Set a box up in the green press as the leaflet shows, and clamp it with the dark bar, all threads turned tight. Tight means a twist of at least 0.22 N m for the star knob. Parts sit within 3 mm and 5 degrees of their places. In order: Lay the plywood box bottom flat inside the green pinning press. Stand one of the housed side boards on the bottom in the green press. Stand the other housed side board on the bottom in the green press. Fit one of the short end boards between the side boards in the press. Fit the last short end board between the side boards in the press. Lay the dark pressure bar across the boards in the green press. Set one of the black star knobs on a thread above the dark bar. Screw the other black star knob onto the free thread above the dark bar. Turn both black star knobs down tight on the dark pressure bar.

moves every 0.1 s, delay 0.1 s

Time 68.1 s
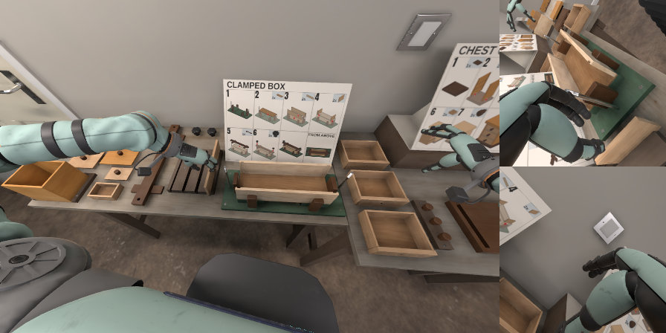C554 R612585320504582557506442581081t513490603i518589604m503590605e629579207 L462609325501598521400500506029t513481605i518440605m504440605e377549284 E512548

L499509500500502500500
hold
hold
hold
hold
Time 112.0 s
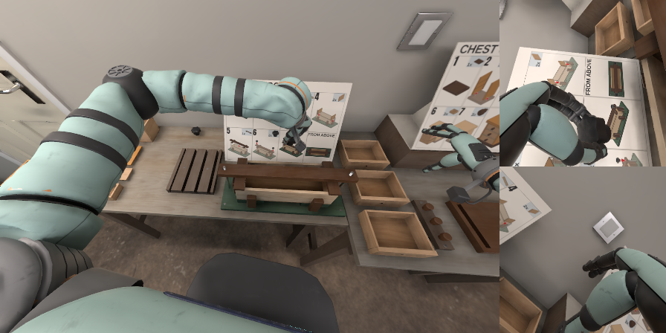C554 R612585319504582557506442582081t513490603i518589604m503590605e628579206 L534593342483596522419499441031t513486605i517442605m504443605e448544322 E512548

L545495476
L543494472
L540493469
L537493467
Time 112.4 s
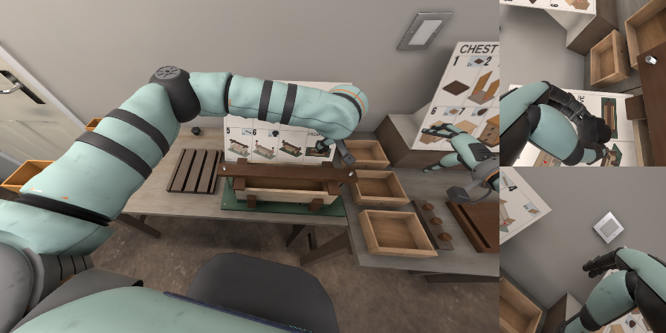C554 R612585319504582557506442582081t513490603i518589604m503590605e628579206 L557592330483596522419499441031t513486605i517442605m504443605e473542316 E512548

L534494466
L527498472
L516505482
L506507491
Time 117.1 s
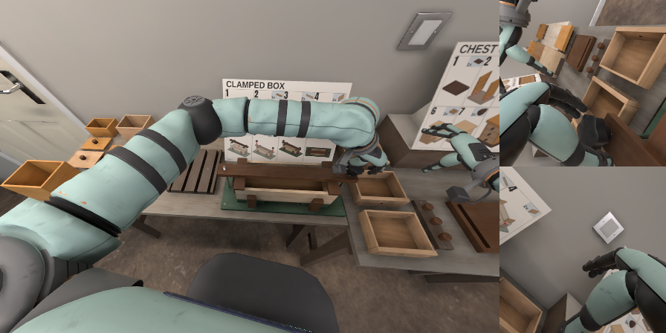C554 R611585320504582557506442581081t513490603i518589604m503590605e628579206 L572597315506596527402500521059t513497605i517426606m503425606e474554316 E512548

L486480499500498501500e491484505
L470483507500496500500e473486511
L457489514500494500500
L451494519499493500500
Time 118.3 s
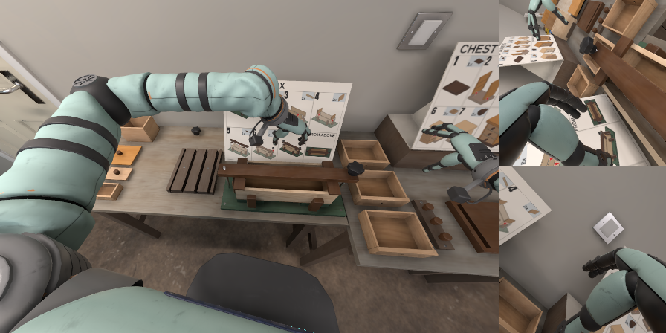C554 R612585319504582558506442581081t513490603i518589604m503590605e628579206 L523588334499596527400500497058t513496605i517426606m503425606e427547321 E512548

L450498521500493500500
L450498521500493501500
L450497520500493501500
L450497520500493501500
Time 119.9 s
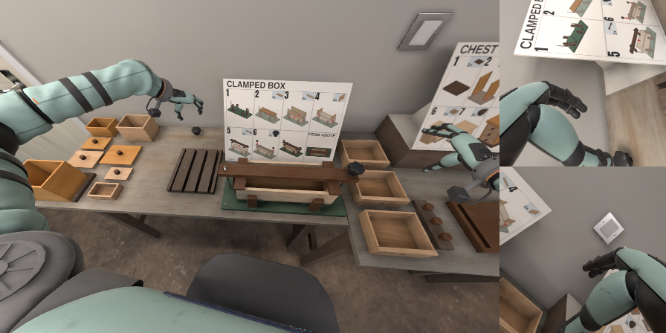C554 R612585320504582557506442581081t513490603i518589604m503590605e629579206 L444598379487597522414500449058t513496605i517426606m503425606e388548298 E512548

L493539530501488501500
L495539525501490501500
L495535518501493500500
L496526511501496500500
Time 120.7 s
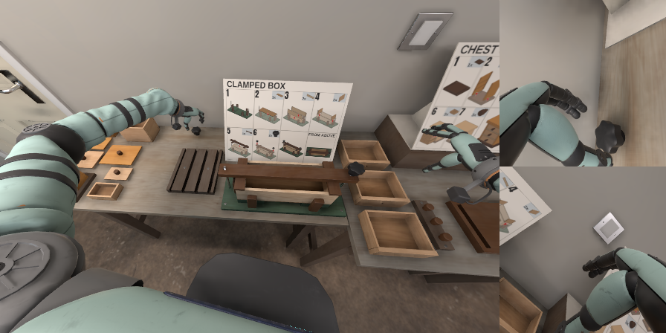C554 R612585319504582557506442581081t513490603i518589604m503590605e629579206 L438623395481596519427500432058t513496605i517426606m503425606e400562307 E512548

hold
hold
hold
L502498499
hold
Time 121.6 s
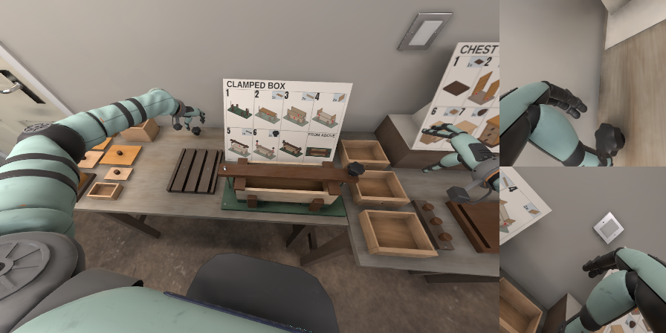C554 R612585320504582558506442581081t513490603i518589604m503590605e629579206 L438625396481596519427500432057t513495605i517426606m503426606e401563307 E512548

L495520504m500505500
L495517503501500500500t499497500i500503500m500505500
L497510501t499496500i500503500m500505500
Li500503500m500506500
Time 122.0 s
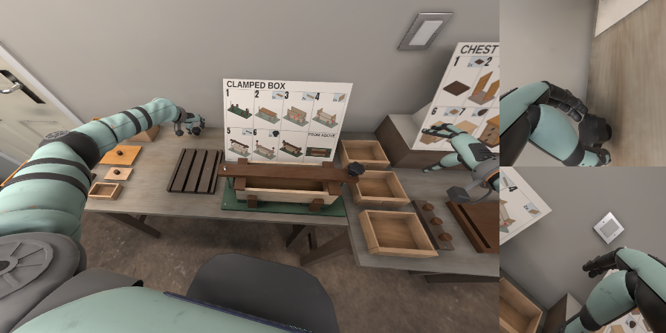C555 R612585319504582557506442582081t513490603i518589604m503590605e629579206 L436632397482596520427500432047t513491605i517430606m503432606e403568308 E512548

Lt500496500i501504500m500506500
Lt500496500i501504500m500506500
Lt500496500i500505500m500506500
Lt500496500i500506500m500506500
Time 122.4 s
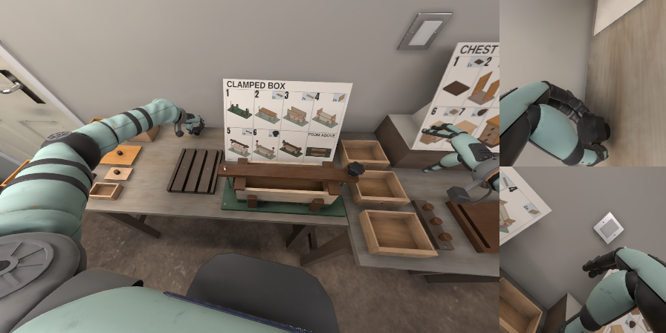C554 R612585319504582557506442581081t513490603i518589604m503590605e629579206 L436632397481596520427500432037t513487605i518435606m503439606e404568308 E512548

Lt500496500i500506500m500503500
Lt500501499i500507499m500501499
Li500507499
Lt500496499i500503499m500503499
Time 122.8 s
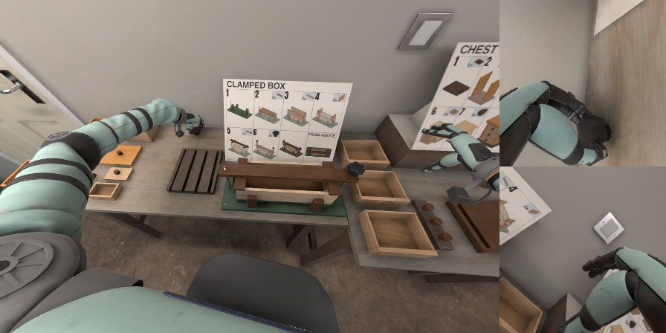C554 R612585319504582557506442581081t513490603i518589604m503590605e629579206 L436632397481596520427500432034t513488605i518441606m503441606e404568308 E512548

Lt501487499i500505499m500505499
Lt502480497i499508498m500506498
Rt500502501i500498501m500497500 L500497499t501480496i499510497m500506498
R496499499499497499500t500508501i500492501m500492500 L501488499m501507498
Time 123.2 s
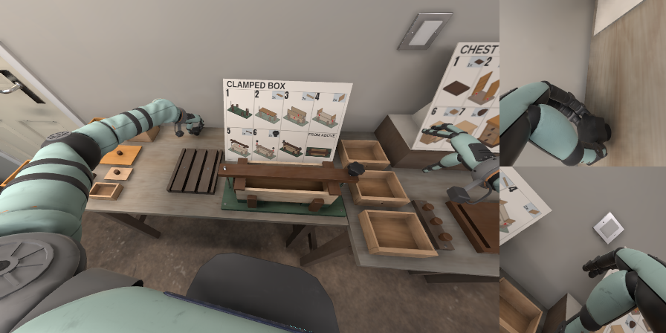C554 R612585319504582557506442581081t513490603i518589604m503590605e629579206 L436632397481596520427500432032t513486604i518441605m503442605e404568308 E512548

R491499498498493498500t500511501i500489501m500488500 L501478498501500501500
R486499498496489497500t500512500i500488500m500488500 L502466494
R481500498495486496500t500512500i500489500m500488500 L505458488500499500500t501483497e485473495
R478500498494485496500i500494500 L510461476499497500500
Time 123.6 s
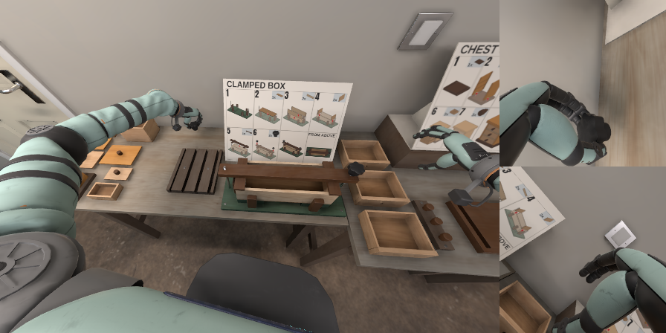C555 R606585319499585553491447584059t513503604i518575605m503575605e632570207 L437619395480596521427500431031t513485604i517441605m504442605e398560306 E512548

R477500498494484496500t500511500i500493500 L515469464499495500500
R478500497494483496500t500503500i500499500 L518476457500494500500
R478500497494483495500t500504500i500498500m500498500 L519479455500494499500
R479499498494484495500t501518497i500488499m500492499 L519481454499494499500
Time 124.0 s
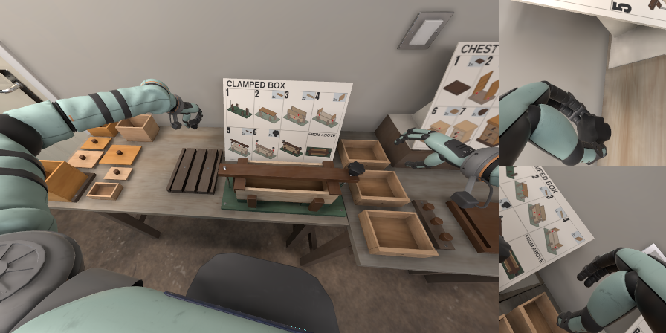C555 R596586318494589544466456583047t513511604i518570605m503571605e634554212 L445608378479596520433501426031t513486604i517442605m504442605e389549299 E512548

R480499498493484496500t500501500i500498500m500498500 L519481455498494500500
R480499498493483496500t500497500m500499500 L520481455499492500500
R480499499494483496500 L521481456499490500500
R481499498494483496500i500502500 L520482461499487500500
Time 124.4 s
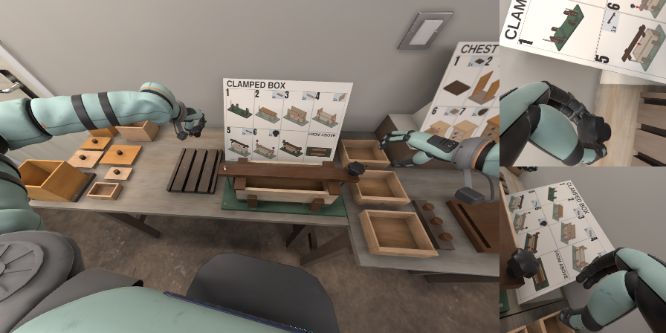C555 R587587318491594533444467576042t513513604i518567605m503567605e635551220 L453600358477596517443500418031t513486605i517442605m504442605e386544296 E512548

R482498498494483495500 L518484467499484500500
R483497498494484495500 L514489478499482500500
R484497498494484496500 L510492488499482500500
R485497499494484496500 L508495493499482500500
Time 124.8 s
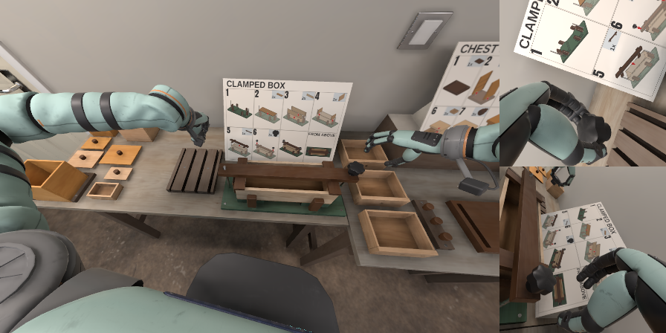C555 R580586317490597522425478562044t513511604i518568605m503568605e634556229 L459595348474596510466500406031t513486605i517442605m504442605e391542301 E512548

R486496498494483495500 L509496494500482500500
R489495498494483495500 L514494488500483501500
R492494498494484495500 L520491478500484501500i500510498m500508497
R493494498494484495500 L525489468500489500500
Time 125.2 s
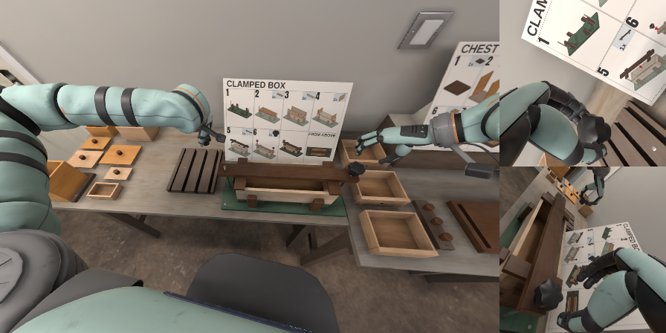C555 R575585316494599511410490542044t513511604i518568605m503568605e632557240 L465593342472596502491500400031t513486605i517442605m504442605e401540309 E512548

R493495498494484496500 L528489462500494500500
R493500497494485496500 L528491460
R493507498495487496500 L526494463499499500500
R495512499497492497500 L518500474499499500500
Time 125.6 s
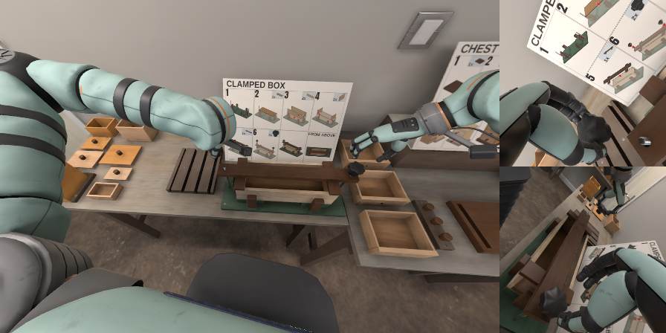C555 R572585315498600502403497523044t513511604i518568605m503568605e629557248 L476590328472596502497501400031t513486605i518442605m504442605e412534314 E512548

R498514499499496498500 L509506485
R499509498 L503505492
hold
hold
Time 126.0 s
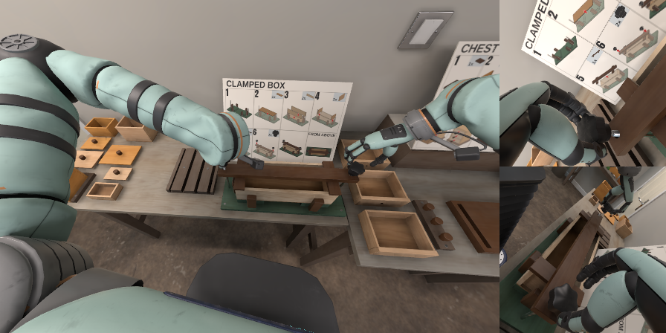C555 R572591315500600500401500517044t513511604i518568605m503568605e627559250 L480592323472596501498500400031t513486605i518442605m504442605e421531317 E512548

hold
hold
R499499500
hold
L499499499
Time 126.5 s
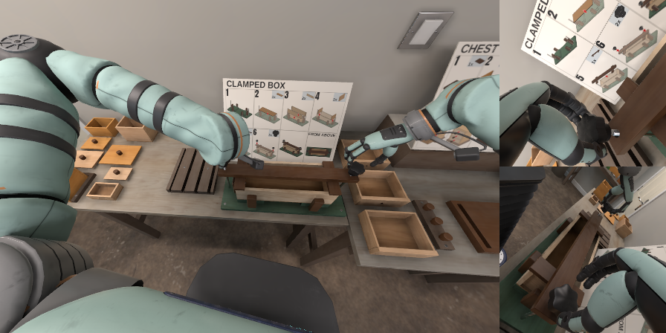C555 R572591315500600500401500517044t513511604i518568605m503568605e628560251 L480592323472596501498500400031t513486605i518442605m504442605e421531317 E512548

hold
hold
R499502499 L499503500500500501500
R499506499 L498508500
R499508499 L498508500
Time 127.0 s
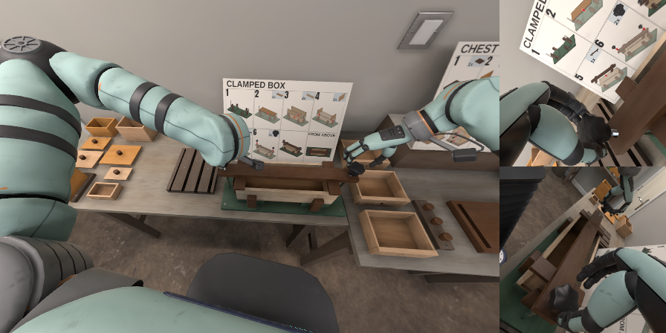C555 R572592315500600500401500517044t513511604i518568605m503568605e628560250 L479594323471596500498500400031t513486605i518442605m504442605e421533317 E512548

R499509499 L499507500
R499508498 L500505499
R499506498 L499504498500501500500
R499503499 L499501499500508500500
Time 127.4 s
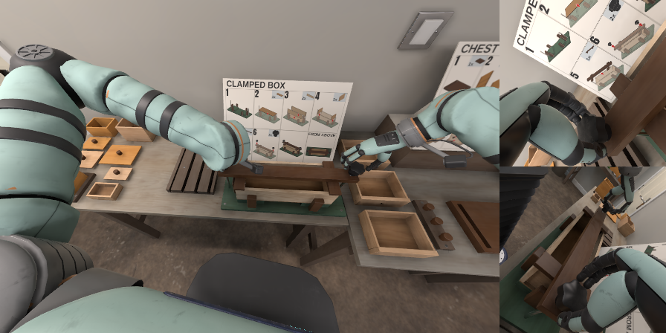C555 R572596315500600500402500517044t513511604i518568605m503568605e627563250 L479597323471596501497500400031t513486605i518442605m504442605e421535318 E512548

L499500499500515500500
L499500498500518500500
L499500498500518500500
L499500498500518500500
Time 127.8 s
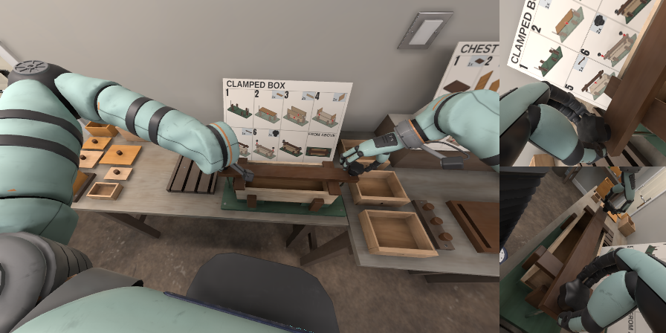C555 R572597315500600500401500517044t513511604i518568605m503568605e627563250 L480597323472596507473499404031t513486605i518442605m503442605e414541316 E512548

L500500498500519500500
L499501498500519499500t500482496i500509498
L499500498500518499500
L499500498500518500500e480514488
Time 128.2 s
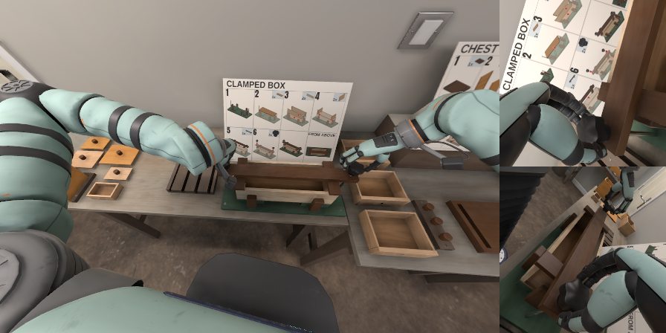C555 R572597315500600500402500517044t513511604i518568605m503568605e627563250 L480597323475596515447500415031t513486604i518442605m503442605e405545312 E512548

L500501498500519500500e479523487
L499500498500519500500e480532485
L499500498500517500500e482527486
L499500499500511500500
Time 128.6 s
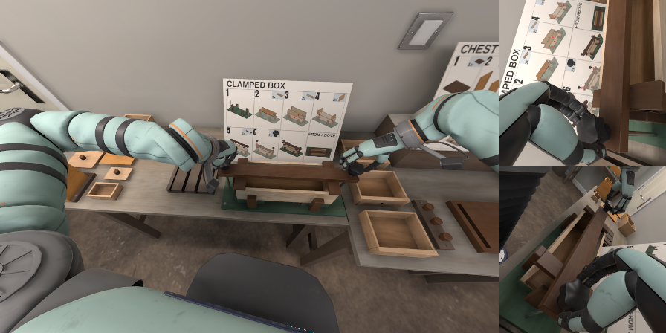C555 R572597315500600500402500517044t513511604i518568605m503568605e628563250 L480597323479596520429499430031t513486604i518442605m503442605e399554307 E512548

L499500499
hold
hold
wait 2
R498499499 L499500499497499497500t500491499i500505499m500504499
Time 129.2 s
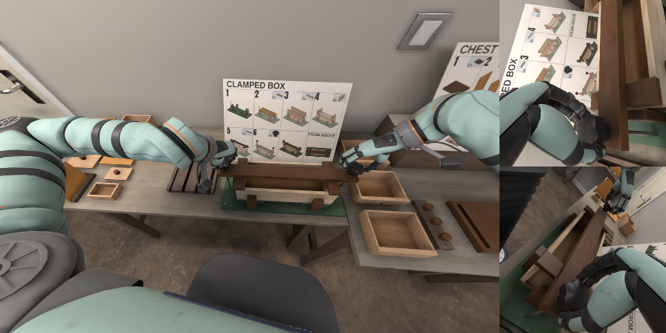C554 R572597316500600500402500517044t513511604i518568605m503568605e627563250 L480597323480596522424499435031t513486604i518442605m503442605e396556305 E512548

R497499499 L499499500494499494500t500501500i500501500m500501500
R496498497 L498499503493499493500i500499500m500499500
R495498494 L496499506493498493500t500501500i500498500m500498500
R491499491 L496499511493498493500t500501500i500497500m500497500
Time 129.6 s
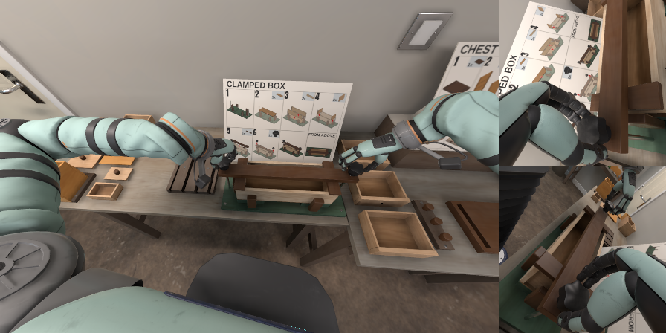C554 R571597315500600500402500517044t513511604i518568605m503568605e627563250 L480597324487598514425500434034t513488605i518442606m503442605e394556303 E512548

R487499490 L498498516493499493500t499501500i500496500m500496500
R482499493 L503498518493499493500t499502500i500492500m500492500
R480499498t501504500 L508498517494499493500
R486499500t500506500 L507499510496499496500t500497500
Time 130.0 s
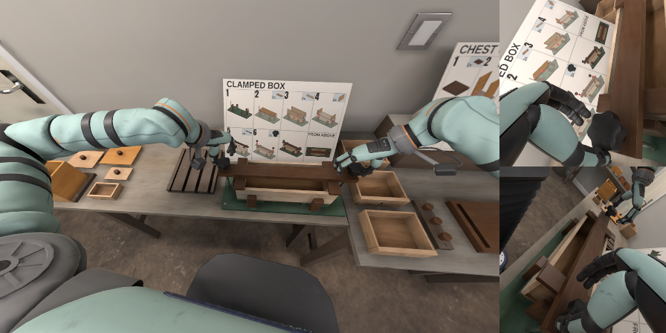C554 R565597312500600500402500517049t514506604i518568605m503568605e627564251 L481597331498600502427500432048t512496604i518435606m503436605e391557301 E512548

Rt498507500 Lt502495500
Rt497507500 Lt502494500
R501498500500500500500t496506500 Lt503494500
Lt503493500
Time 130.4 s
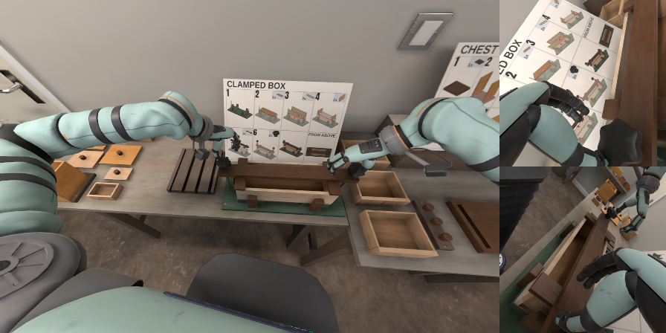C554 R562597312500600500402500517044t515511605i518568605m503568605e627564252 L482597332500600499427500432050t510494604i518432605m503433605e392557301 E512548

Rt495503500 Lt504494500
R500499500 Lt504494500
Lt505495500
Rt495501499 Lt505495500
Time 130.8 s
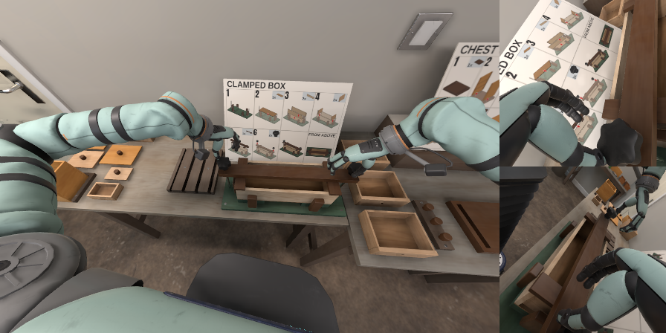C554 R562597312500600500402500518042t514513605i518568605m503568605e627564252 L482597332500600499427500432046t511491604i518432605m503432605e392557301 E512548

Rt495500499
Lt505496500
Rt494499499 Lt506497501
hold
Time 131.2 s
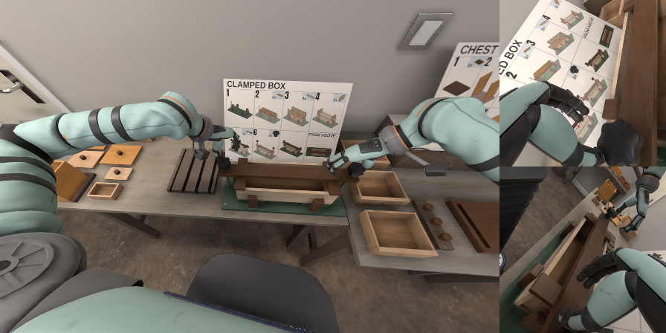C554 R562597312500600500402500518042t514513604i518568605m503568605e627564252 L482597332500600499427500432045t511490604i518432605m503432605e392557301 E512548

R497499506 L509498498501499500500
R491499515t494499500 L520497498t506498500
R496499522500499500500t492498500 L523498491500498500500
R508499525 L519499480t511501500
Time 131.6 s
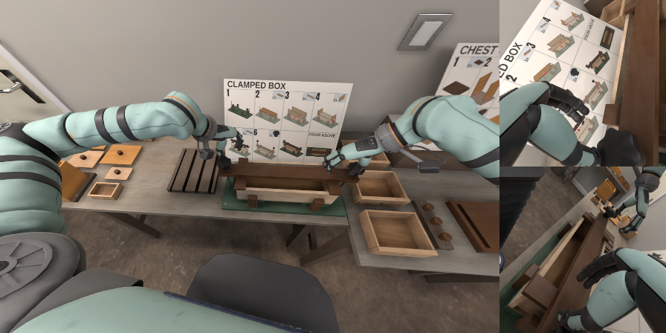C554 R560597316500600499402500518040t514515604i518568605m503568605e624565257 L487597332501600500427501431041t508485604i518432605m503432605e398558306 E512548

R519500516t493494500 L507499473500498500500t511507500
R525499502501499500500t497493500 L492499472501498500500t508511501
R521497489t502496500 L480498482501498500500t502512500
R513497480t505499500 L473499496t498510500
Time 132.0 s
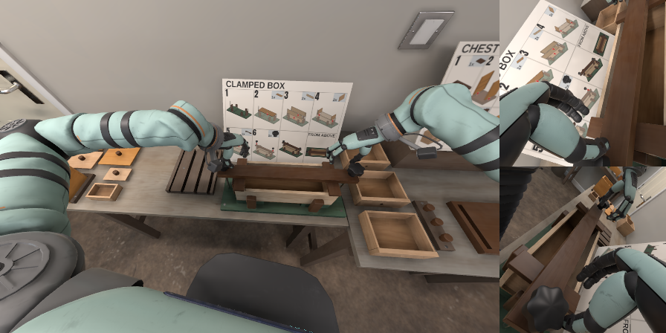C555 R567597321500600499401500516045t507510604i518568605m503568605e624564255 L486597323500600501429500429043t520488604i518432605m503432605e393557303 E512548

R502499478500499500500t506501500 L477500511500499500500t494502500
R490500479t506502501 L488500522500498500500t494497500
R480500487t506505501 L501499523t494495500
R475500499t505508501 L514499519500499500500t495491500
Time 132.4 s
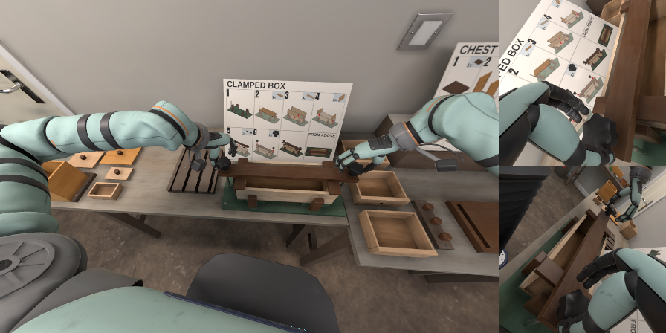C554 R568597313500600500401500515050t510505604i518568605m503568605e628563250 L480597328501600500431501428051t517496604i518432605m503432605e390555300 E512548

R478499512500499500500t502510500 L522499510500498500500t498489500
R488499522t498510500 L525499497t504488500
R503500524500499500500t494506499 L520499483501498500500t509490501
R517500519t492501500 L510499473t512497501
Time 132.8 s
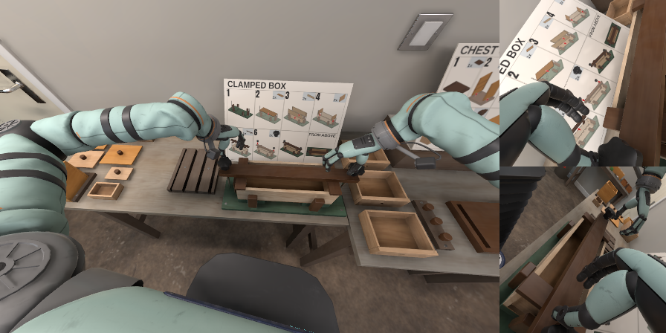C555 R560597318500600499401500515038t520517604i518568605m503568605e624565258 L489597331500600500432500427038t504483603i518432605m503432605e399558306 E512548

R524499506t492496500 L497499472500498500500t512505502
R524499491501499500500t495492500 L483500478t509512502
R516498481t498490500 L475500491501498500500t503514502
R504498475500499500500t501491501 L474499507t498514501
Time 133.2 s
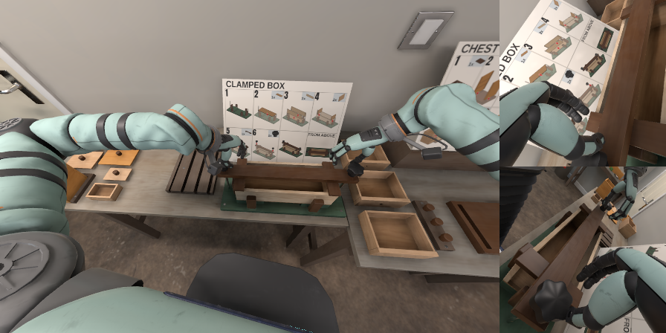C555 R568598319500600500401500514038t507517604i518568605m503568605e625564253 L484597322500600500434500425036t520480604i518432605m503432605e392556302 E512548

R491498477t505494501 L483499519500499500500t496511500
R480499485t507498501 L496500526500499500500t494506500
R476500498499499500500t507503500 L509500523500498500500t494499500
R477500511t504507500 L521500514t493491500
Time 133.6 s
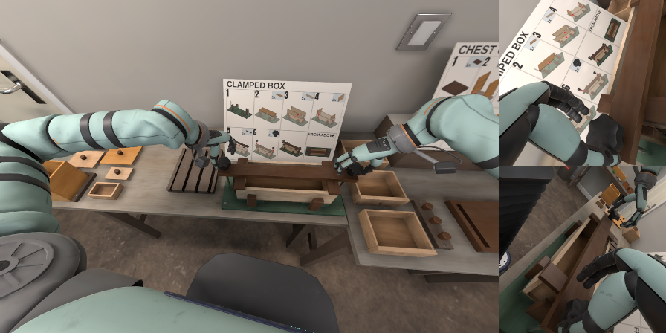C554 R565597312500600500401500513052t512503604i518568605m503568605e627564253 L480597331500600500435500424058t517503604i518432605m503432605e393556303 E512548

R487500521t500509500 L526500501t497486500e522513517
R501500526t495508500 L525499486500498500500t506486501
R515500520501499501500t493502500 L515499475500497500500t513489501
R526500508t491497500 L502500469t518497502
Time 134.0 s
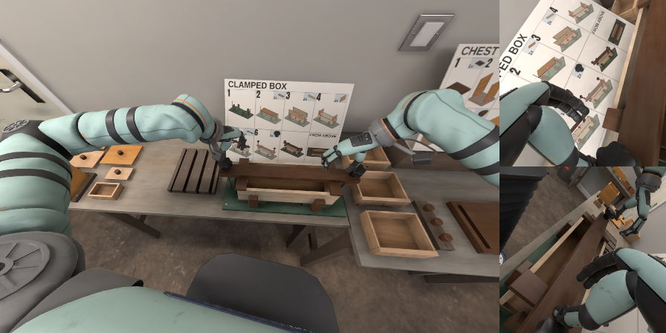C555 R561598320500600499401500512038t518517604i518568605m503568605e624565258 L489598330500600500436500423037t499482602i518432605m503432605e401559306 E512548

R526499493501499500500t494494500 L487500473501498500500t517508503
R519498481t497493501 L475500485501497500500t511517504
R505497476501499499500t500493501 L473501503t503519503
R491498477t503495501 L479501518500498499500t498516501
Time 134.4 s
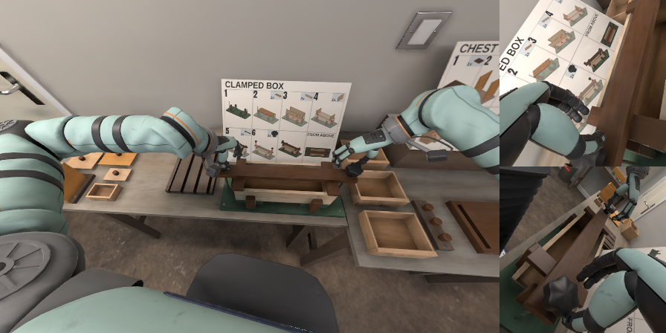C554 R569598317500600500401500511044t507512604i518568605m503568605e625564252 L482597323500600501439500421037t523482604i518432605m503432605e391556301 E512548

R481499486499499500500t505499500 L492501525t496511500
R476500496t505503500 L507500526500499500500t493502500
R478500508t503507500 L518500517501498500500t494494501
R485500520t500510500 L527500505501498500500t494485501
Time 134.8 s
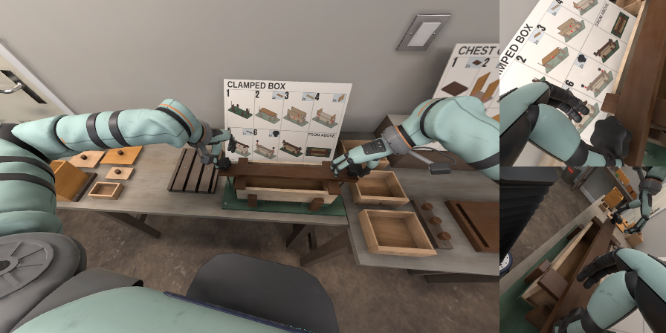C554 R563598313500600500400500510052t515503604i518568605m503568605e626565256 L482598333500600500440500420061t513506604i518432605m503432605e395558305 E512548

R499500525500499500500t495509500 L526500490500498500500t503483500
R514500523t492504500 L519499477t513483501
R524499511501499501500t493499500 L507499470501497500500t521489502
R527498496t495496500 L492500470t522501503
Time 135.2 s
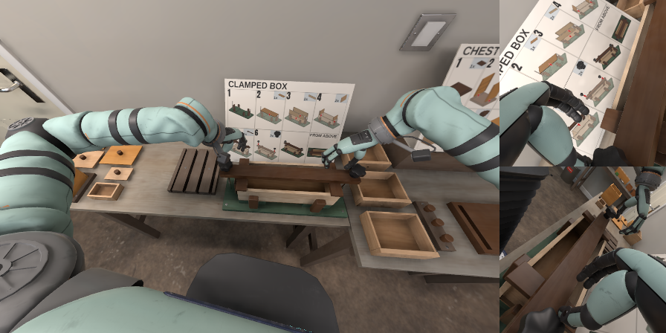C555 R562598320501600499400501509038t515517604i518568605m503568605e623565258 L489598329500600500440500420037t495482601i518432605m503432605e401558306 E512548

R520497482501499500500t498495500 L479501481501497499500t518513504
R507497475t500495500 L471501498500497499500t509519503
R498498481t503497500 L476501509t501518502
R495499491t505499500 L486501512t498515501
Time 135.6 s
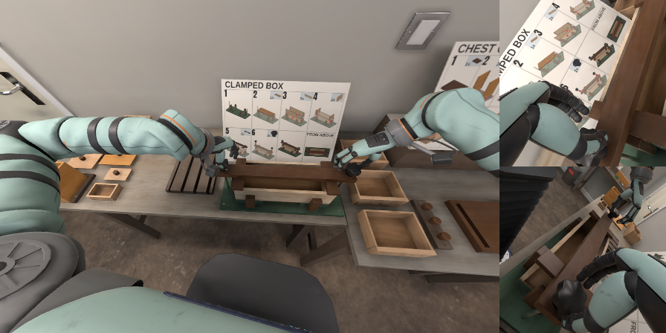C554 R569598315500600501400500508045t508510604i518568605m503568605e626564253 L480598325500600500444500417040t528485603i518432605m503432605e390556302 E512548

R498500495t506502500 L492501508t495508501
R505499494 L492500501t494503501
R507499499t504505501 L497498492t492499501
R506498509t501503500 L507497484t490495500
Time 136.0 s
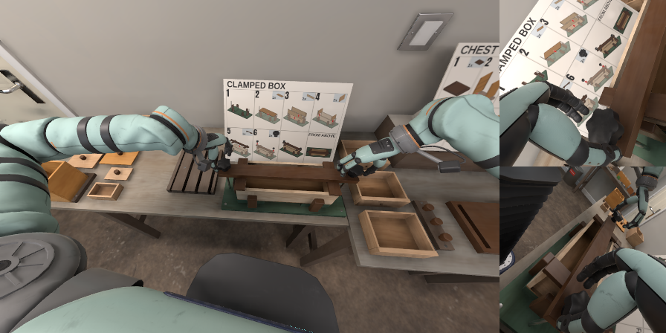C555 R570598312500600500400500508046t513509604i518568605m503568605e628563249 L477599327500600500444500417052t523497604i518432605m503432605e389555298 E512548

R504498511t499501500 L510498486t492494500
R502499506 L505499494t495494500
hold
hold
